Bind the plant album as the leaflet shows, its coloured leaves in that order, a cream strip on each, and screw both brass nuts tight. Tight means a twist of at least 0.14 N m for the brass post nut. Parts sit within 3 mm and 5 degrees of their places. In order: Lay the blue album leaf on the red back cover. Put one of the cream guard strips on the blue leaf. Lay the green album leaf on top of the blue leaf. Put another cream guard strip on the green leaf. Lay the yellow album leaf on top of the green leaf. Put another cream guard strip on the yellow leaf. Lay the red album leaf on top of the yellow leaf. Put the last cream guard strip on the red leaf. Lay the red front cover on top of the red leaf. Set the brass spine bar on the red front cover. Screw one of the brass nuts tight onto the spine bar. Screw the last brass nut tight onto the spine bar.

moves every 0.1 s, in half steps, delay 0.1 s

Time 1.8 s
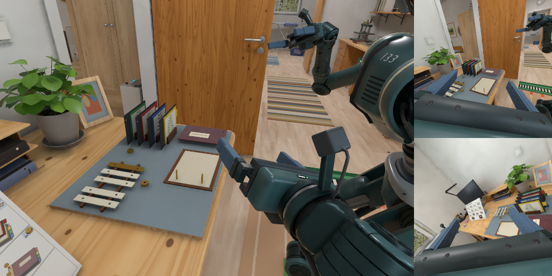C529 R565523457413507451458543580110e642576523 L525553336472506596591534524110e602589299

hold
B502498503
B506494511
B512489521
B518484531
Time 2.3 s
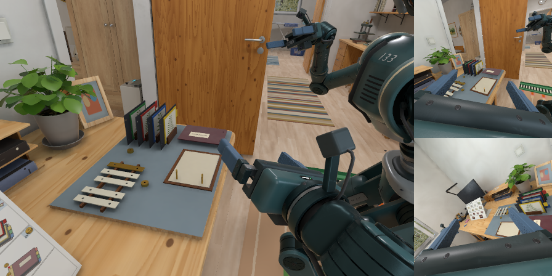C529 R563523457414507449456543579110e640576525 L526553336470506595590534526110e603589300

B524480541
B529476549
B533472556
B536469561
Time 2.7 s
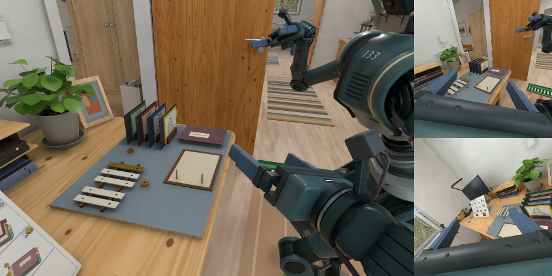C529 R550523458422507438446543572110e620576535 L529553333458506590586534538110e610589307

B539468565
B540468566
B540468567
B538468565
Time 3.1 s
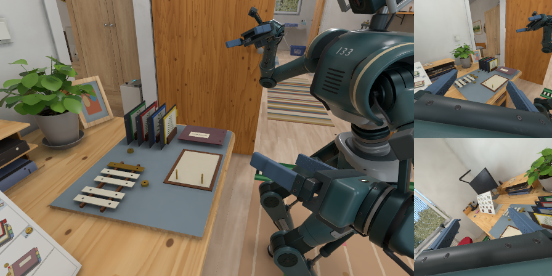C529 R530523457436507424433543560110e584576546 L535553330440506580576534555110e620589320

B536469562
B534472557
B530475551
B526478544
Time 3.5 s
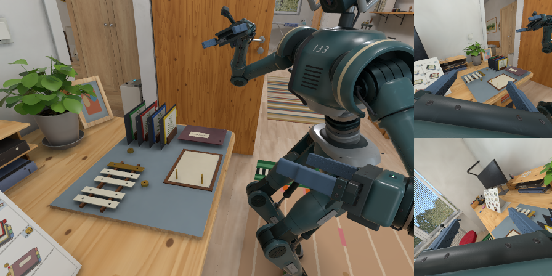C529 R513523453451507413423543547110e548576549 L541553329426507567565534568110e626589335

B520482535
B514487525
B508493515
hold
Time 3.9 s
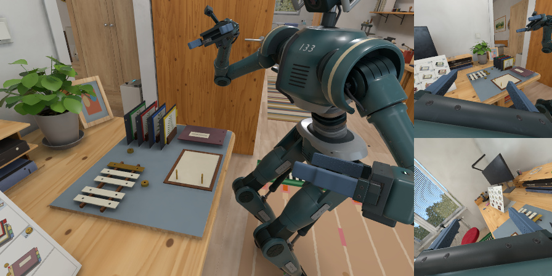C529 R504523449460507409419543539110e527576548 L544553328420507560558534574110e629589344

hold
hold
hold
hold
hold
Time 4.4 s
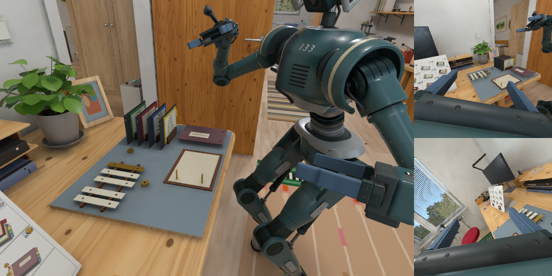C529 R504523448460507408418543538110e525576548 L545553328420506560558534574110e629589345

L498502499
L493508495498498499500
L486514492498494499500
L479520488497492498500
L474526484495490497500e488510503
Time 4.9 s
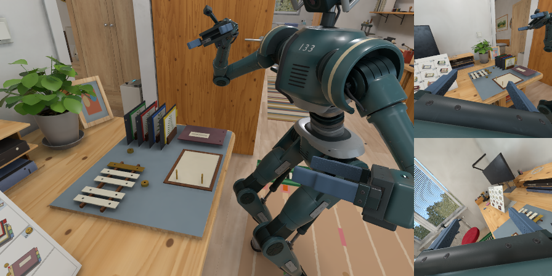C529 R504523448460507408418543538110e525576548 L543554327419507558557535575110e629589345

L468532482495488497500e484512506
L461540479493486495500e484512506
L457546477492484494500e482512504
L454552475490482493500e481514506
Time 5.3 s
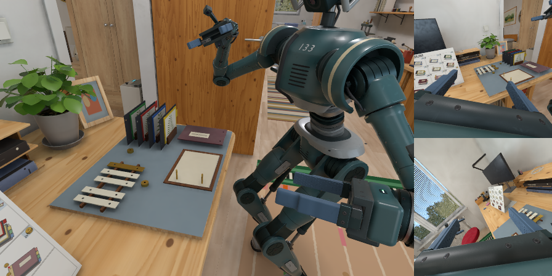C529 R504523448460507408418543538110e525576548 L536561323414512550551536578110e626591346

L450558474486482492500e478514507
L445562473483482490500e474514506
L442566471480480490500e470514508
L441570473477480491500e469516510
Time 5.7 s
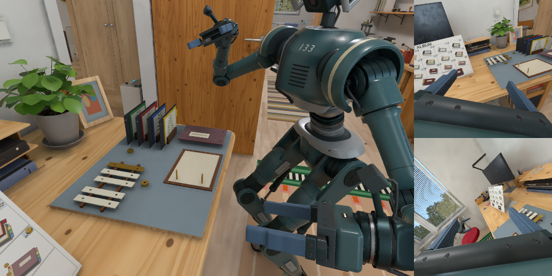C529 R504523448460507408418543539110e525576548 L524574317409522537542542580110e621594347

L439572476474482489500e466516510
L435572478469484488500e464514509
L432570481464484489500e460514511
L433566484459486488500e459514513
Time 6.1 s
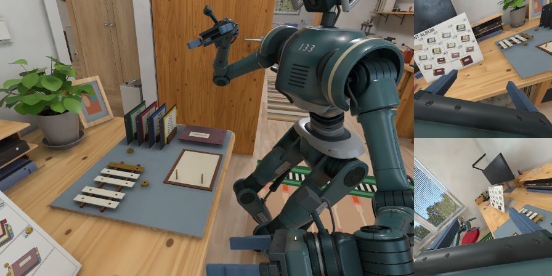C529 R504523448460507408418543538110e525576548 L510590311408534519535554576110e613598349

L429556489454490489500e455512512
L427546492450492491500e452512512
L424536497444494492500e451510514
L420520502437498495500e449506513
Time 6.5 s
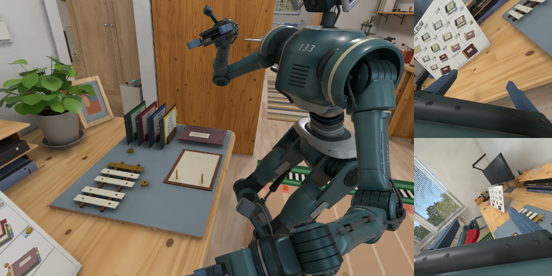C529 R504523448460507408418543539110e525576548 L495602309410544497535575557110e603600352

L417500510432504496500
L415482516424508497500
L414462520417510500500
L413442529410512502500e448490504
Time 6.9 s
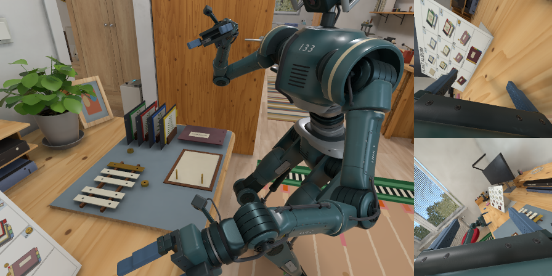C529 R504523448460507408419543539110e525576548 L476603310411540477538592511110e591601354

L415422540403516505500e450482498
L418408552398520506500e452480495
L424398566392522507500e453476494
L430398578388522506500e455472490
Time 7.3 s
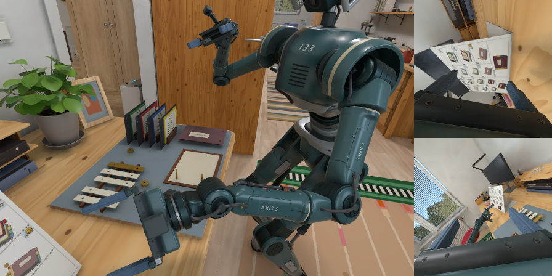C529 R504523448460507408418543538110e525576548 L457587319407515466533575443110e580597354

L437400595384524508500e459468488
L446412606383524510500e463468486
L456428616383524510500
L464448622384524508500
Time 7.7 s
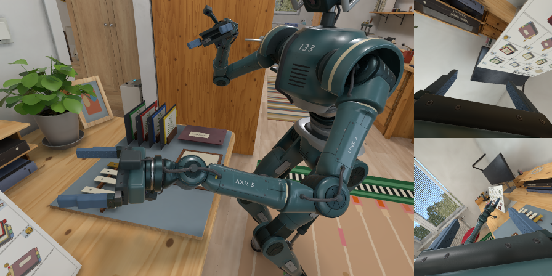C529 R504523448460507408418543538110e525576548 L443565340403485484516502401110e570591352

L473468623385526509500
L482492618388526509500
L489514608391526508500e477464488
L494532594394526508500e477466491
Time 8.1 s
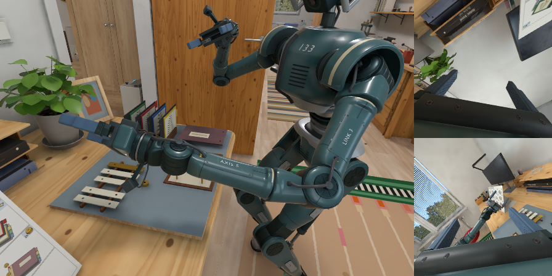C529 R504523448460507408418543538110e525576548 L437558367404479520503424435110e563582348

L499548578395524506500e480466490
L501560557400522505500e481464489
L504566540404522503500e484466488
L506570519408522501500e485468490
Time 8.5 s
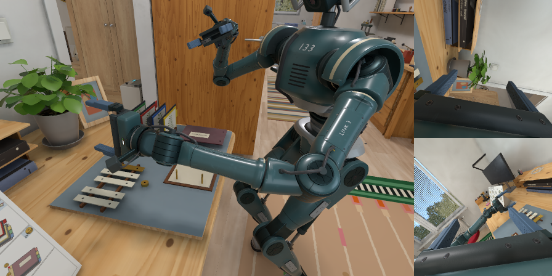C529 R504523448460507408418543538110e525576548 L436568385411502546503401510110e559575346

L509570501415520498500e487468491
L509566487422520499500
L509562474426518497500
L507556466432514496500
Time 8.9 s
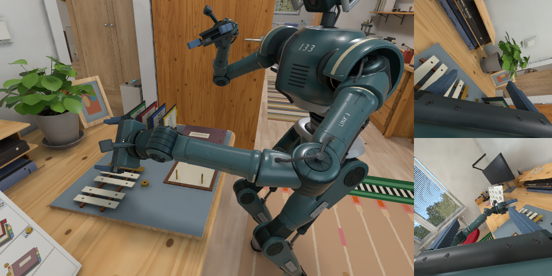C529 R504523448460507408418543538110e525576548 L438584386419534547510428569110e556568345

L508546461439512496500
L509540457446512493500
L508532454453510494500
L506524457459508495500
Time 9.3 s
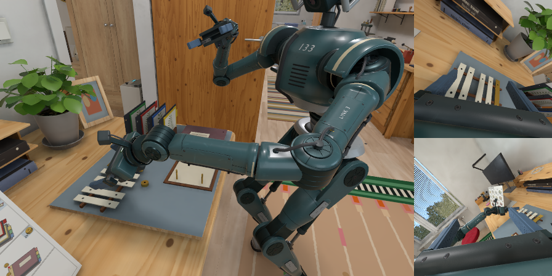C529 R504523448460507408418543538110e525576548 L440595378424556533517468593110e554562343

L505518462463506496500
L505514469472504495500
L505510476481504496500
L502508484487504498500
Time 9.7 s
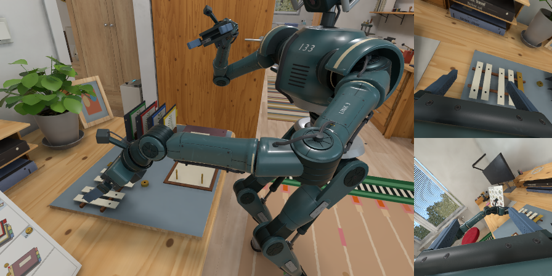C529 R504523448460507408418543538110e525576548 L441599369428566520521494598110e554559342

L501504491493500500500
L501500498497500500500
hold
hold
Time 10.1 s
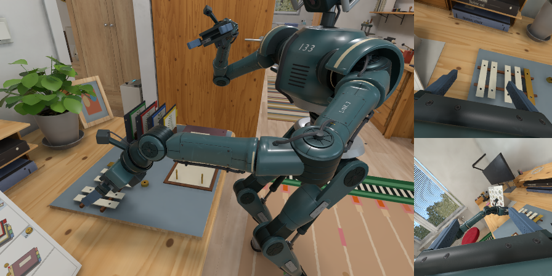C529 R504523448460507408418543538110e525576548 L441600367428568516522500597110e554559342

R494510508502500501500 L497502500
R486522520503498502460 L496504502500500500460
R474538536505496506460 L495506504500500500460
R465554549507494507460 L493510503500500500460
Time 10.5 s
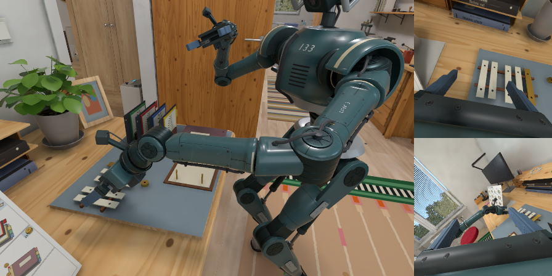C529 R503525450461508408418542538107e528577551 L441601367429568516522500597106e553559342

R461564558510494507460 L492512501501500498460
R459568561511494508460 L492512501501500498460
R457568560510494510460e561514531 L492512501500500500460
R457568560510494510463e550522513 L492512501500500500460
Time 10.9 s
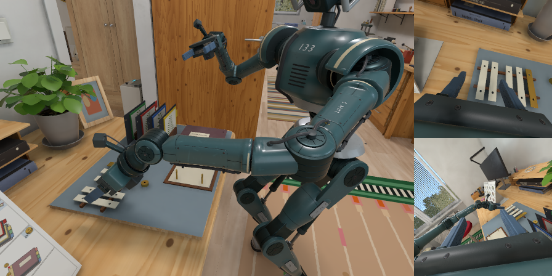C529 R494538463465512407414535537071e544579564 L439603367429568517523499597070e552560344

R459570561511492508500e541522505 L492512501500498500468
R459568561511492508500 L493510503
R458568559510494510500 L493508503
R458570559510494510500 L496506499
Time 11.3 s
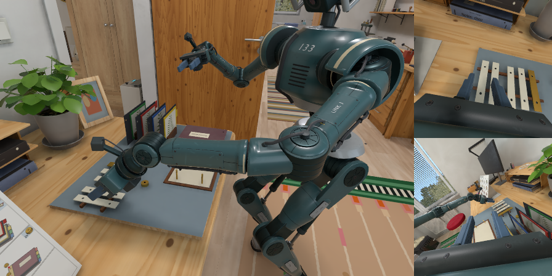C529 R485553476469516406410526534035e554584566 L437606368429568516522500598034e550561346

R457568560511494508500
R458568559513494509500
R464570548513492509500
R468574531513492509500
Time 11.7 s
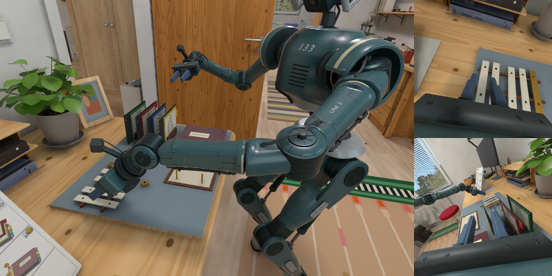C529 R475569490472522406407517532034e556587564 L437606368429568516522500598029e550561347

R473578510513492509500
R480578493515492510500
R485576487513492512500
R486572485512492511500
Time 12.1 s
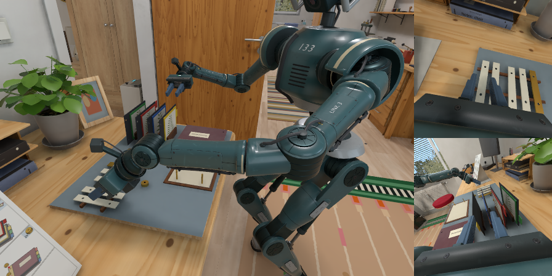C529 R469585493476529407404507527034e553589561 L437606368429568516522500598029e550561347

R491556489510494507500
R495532494507498505500
R497514498
hold
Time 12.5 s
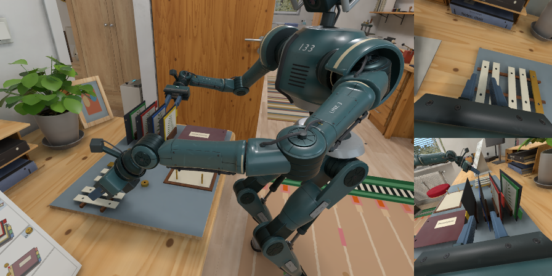C529 R467597490478534408403499523034e551591557 L437606368429568516522500598029e550561347

hold
hold
R499502494501498498500 L499504502
R495506487 L495510504
R491510479 L491518506
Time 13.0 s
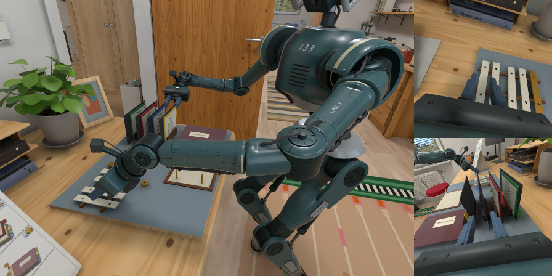C529 R467598490479534408402499522034e551591557 L437607368429568516522500598029e550561347

R488514472500498500500 L488524506
R490516466 L489526505
R491514464e490514473 L492524504
R492512467 L496520502
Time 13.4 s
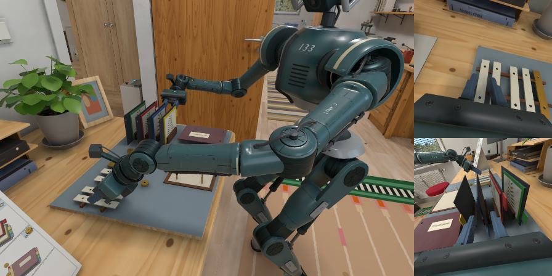C529 R464601483480534408402499521034e548593553 L434612369429568516522499598029e547563351

R495510469 L499516502
R496508478 L500512500
R498506486 L501510498
R497504493
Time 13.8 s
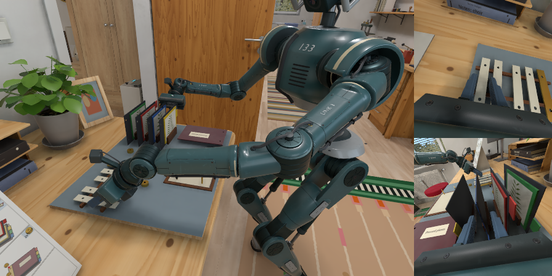C529 R463603477480534408402499521034e546595548 L434614370429568517522499598029e547564353

L501510498
hold
R500500500500500500466
hold
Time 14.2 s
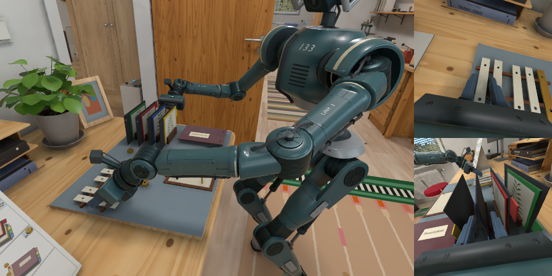C529 R463603476480534408402499521034e545595548 L434615370428568517522499598029e547565353

hold
hold
hold
hold
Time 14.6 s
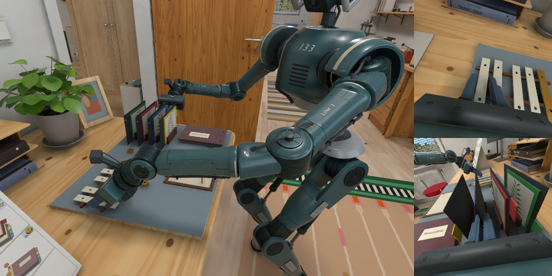C529 R463603476480534408402499521005e546595548 L434615370428568517522499598029e547565353

L501510498497500498471
hold
hold
hold
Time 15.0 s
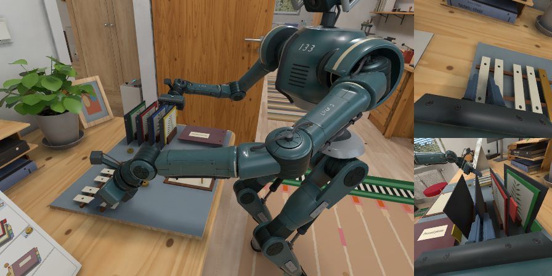C529 R463603476480534408402499521004e546595548 L434615370429568516522500598021e547565353

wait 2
L500500500
L500492500
L501482498
R501494498 L506464499
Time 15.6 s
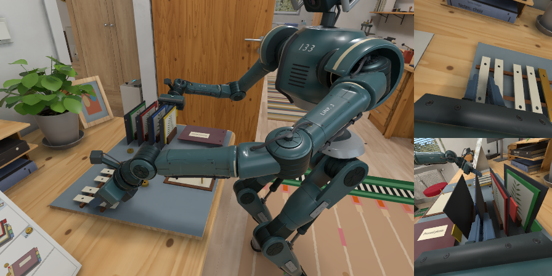C529 R463603476480534408402499521004e546595548 L434615370429569516522500598021e547564353

R501484498 L516452502
R500462500 L540454506
R500444500 L566464508
R500422500 L586472510
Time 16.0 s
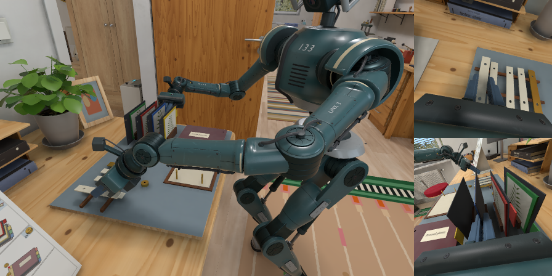C529 R463600476480534408402499521004e545594549 L438606370429569515522500598021e551561346

R498408499 L598478511503502500500
R497402500497500500500 L601484513
R498404499 L601494513
R500426500 L601502513
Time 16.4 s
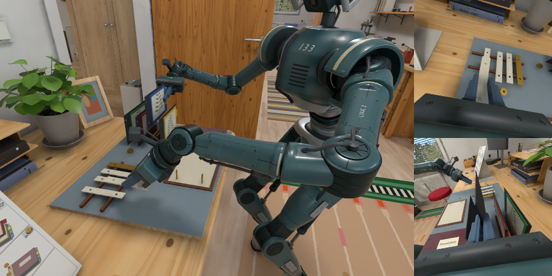C529 R463581476480534408402499521004e540588552 L459601372429568516522500598021e567559333

R500454500e484488498 L602510512
R500476500 L600512512
L591512511
L567510509
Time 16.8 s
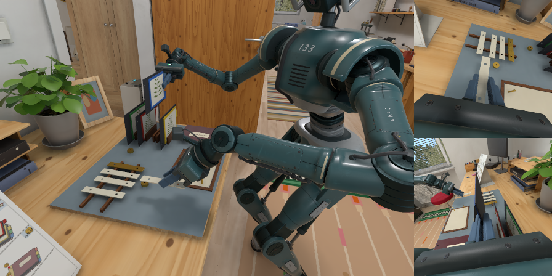C529 R463569476480534408402499521004e536584553 L482602375429568516522500598021e583558325

L543508506
L520504502
L507502500
hold
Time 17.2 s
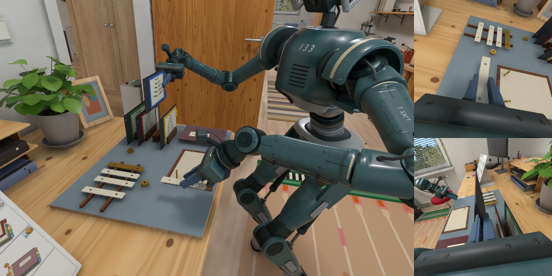C529 R463569476480534408402499521004e536584553 L492604376429568516522500598021e591556323

hold
R505500496501500496500
R513500492500502490500
R521502488497504480500
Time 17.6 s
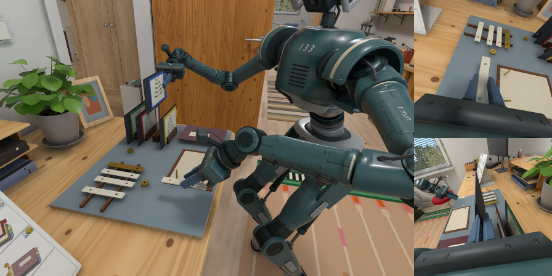C529 R464569476481534408402502521004e536584553 L492604376429568516522500598021e591556323

R530502482495504472500
R533502477496504468500
R536502477497504466500
R536502477497504466500
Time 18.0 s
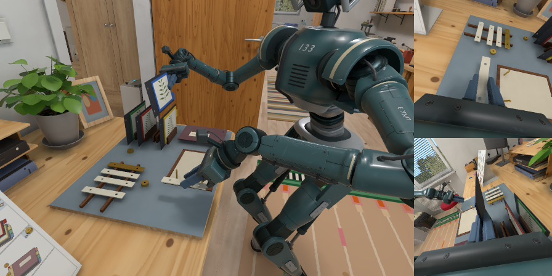C529 R470570471485536408406523524004e537584554 L492604376429568516522500598021e591556323

R536502477497504466500
R537502475497504466500
R538500478496504465500
R538500478496504465500
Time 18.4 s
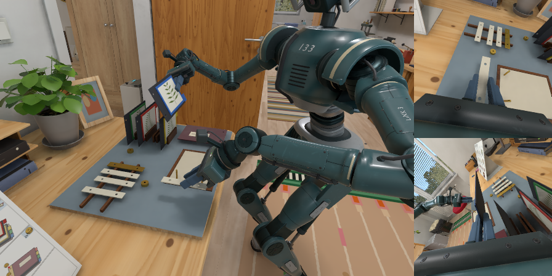C529 R479570466492537408416548526004e538584555 L492604376429568516522500598021e591556323

R536502477497504466500
R536502477497504466500
R536500477497506466500
R537500475497506466500e506510495
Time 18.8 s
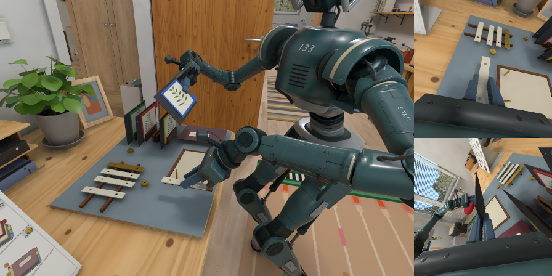C529 R487570461499536407433569528004e539585555 L492604376429568516522500598021e591556323

R536504474494504467500
R532514469494504467500
R530524462497504466500
R525534454497504466500
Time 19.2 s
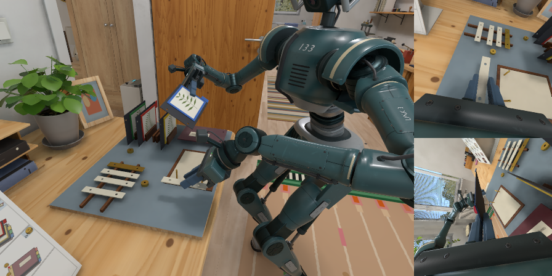C529 R494573455504533406455585528004e541587554 L492604376429568516522500598021e591556323

R522542449497504466500
R520546448497506466500
R520546448497506466500
R520546448497506466500
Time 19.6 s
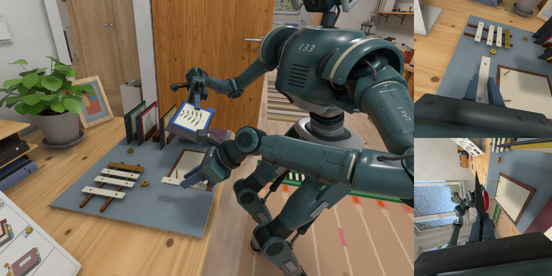C529 R499582443509530405480594527004e541592548 L492604376429568516522500598021e591556323

R519546450496504468500
R515544459497504473500
R512538469500504480500
R507526483498502489500
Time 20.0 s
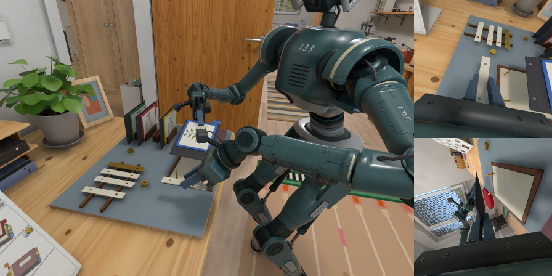C529 R503592433513525404503597526004e544598541 L492604376429568516522500598021e591556323

R502516494
R500508500500500500500
hold
hold
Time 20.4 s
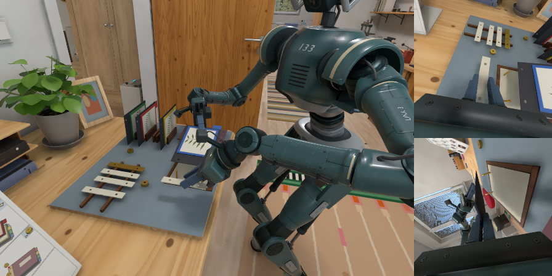C529 R504595432513524404506597525004e545600539 L492604376429568516522500598021e591556323

hold
R498502496
R497504490
R497506483498498499500
R496508478
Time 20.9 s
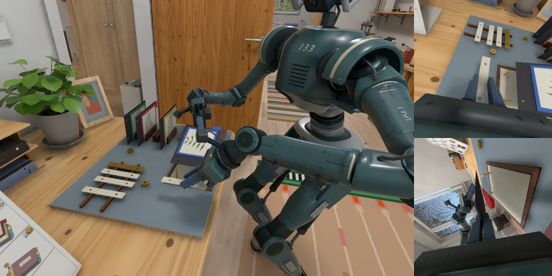C529 R503596430513524404506597525004e545600538 L492604376429568516522500598021e591556323

R496510478500498500500
R496512482500498500500
R497514490
R500512497
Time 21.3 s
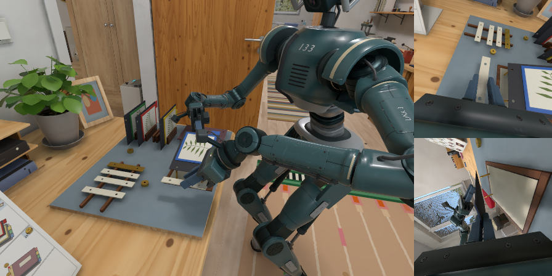C529 R502598426515524404506597525004e543601534 L492604376429568516522500598021e591556323

R500514500
R500516500503500500500
R500520497506500499500
R500520497506500499500
